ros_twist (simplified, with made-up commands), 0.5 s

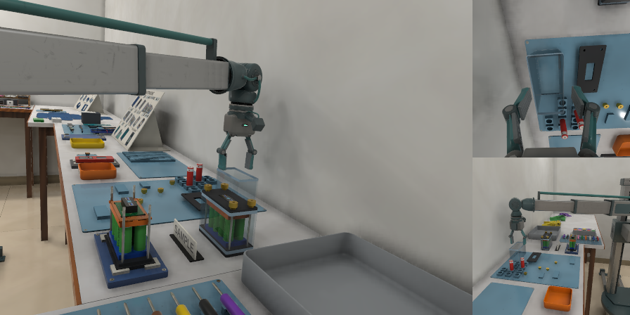R 413 -811 902, -1 0 -100, 2 100 0, 68. Base. Camera -307 -379 1086, 84 -50 -19, -50 -86 9

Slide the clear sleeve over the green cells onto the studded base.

twist: {linear: {x: 0.001, y: -0.002, z: -0.016}, angular: {x: 0.00, y: 0.00, z: 0.01}}
gripper: {position: 0.068}
cmd_vel: {linear: {x: 0.000, y: 0.000}, angular: {z: 0.000}}
